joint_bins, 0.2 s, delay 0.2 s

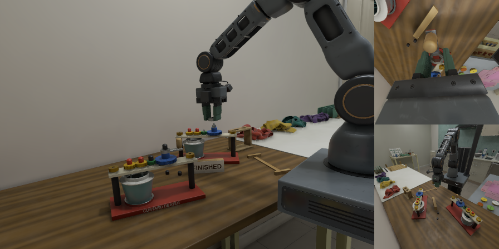R joints -6 19 106 0 55 85, 490 47 224, 0 0 -100, -98 -19 0, 28. Torso joints 576. Base. Camera -54 691 365, 71 -68 -19, -70 -71 -6

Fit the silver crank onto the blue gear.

136 136 116 128 132 148 46 128 128 128 128
